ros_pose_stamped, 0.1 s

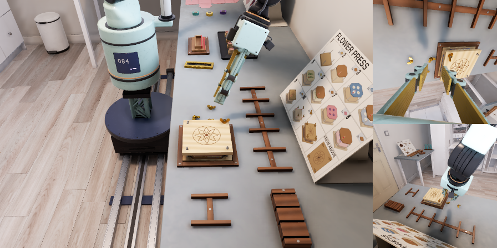R 675 439 110, 27 -41 -87, 95 -4 31, 43. Base. Camera 1473 363 674, -75 -4 -65, -2 100 -4
pose: {position: {x: 0.6746, y: 0.4391, z: 0.1103}, orientation: {x: 0.719, y: 0.647, z: -0.036, w: 0.251}}
gripper: {position: 0.0425}
base: {forward: 0.0000, left: 0.0000, turn_left: 0.000}

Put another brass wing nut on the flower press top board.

pose: {position: {x: 0.6591, y: 0.4378, z: 0.1063}, orientation: {x: 0.659, y: 0.690, z: -0.044, w: 0.294}}
